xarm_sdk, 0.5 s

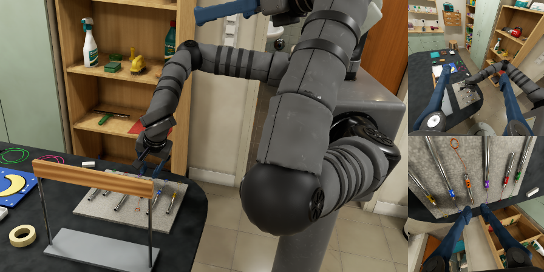R 507 -106 54, 13 -37 -92, 96 -20 22, 22. L 336 116 598, 65 -67 -36, -71 -70 0, 124. Camera 406 856 740, -6 -87 -49, -100 2 7
right.set_servo_cartesian([507.4, -106.4, 53.7, 166.8, 19.3, 73.9])
right.set_gripper_position(153)
left.set_servo_cartesian([336.4, 116.4, 598.2, -179.2, -69.0, -46.3])
left.set_gripper_position(850)

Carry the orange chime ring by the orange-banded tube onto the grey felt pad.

right.set_servo_cartesian([492.9, -109.5, 133.9, 167.7, 2.9, 77.8])
right.set_gripper_position(318)
left.set_servo_cartesian([336.3, 116.0, 598.3, -179.2, -69.0, -46.4])
